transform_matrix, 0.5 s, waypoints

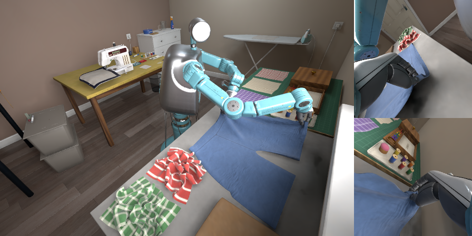R 652 -442 878, 10 -6 -99, 84 55 5, 0, tips 11 50 120, 23 54 125, 2 59 125. L 290 -264 851, -5 -9 -99, 54 83 -10, 0, tips 16 -42 123, 21 -55 126, 4 -51 124. Base. Camera 60 -1164 1461, -7 81 -58, 100 3 -7
right matrix: -0.540 0.836 0.096 0.652 0.836 0.546 -0.057 -0.442 -0.100 0.050 -0.994 0.878; gripper: 0.000; thumb: 0.011 0.050 0.120; index: 0.023 0.054 0.125; middle: 0.002 0.059 0.125
left matrix: -0.839 0.541 -0.053 0.290 0.544 0.835 -0.086 -0.264 -0.002 -0.101 -0.995 0.851; gripper: 0.000; thumb: 0.016 -0.042 0.123; index: 0.021 -0.055 0.126; middle: 0.004 -0.051 0.124
base: 0.000 0.000 0.000

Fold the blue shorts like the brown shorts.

right matrix: -0.554 0.817 0.157 0.638 0.819 0.569 -0.072 -0.460 -0.149 0.089 -0.985 0.928; thumb: 0.020 0.076 0.103; index: 0.019 0.031 0.111; middle: 0.005 0.043 0.118
left matrix: -0.841 0.536 -0.072 0.288 0.541 0.834 -0.112 -0.266 0.000 -0.133 -0.991 0.866; thumb: 0.021 -0.078 0.102; index: 0.019 -0.028 0.111; middle: 0.005 -0.042 0.118
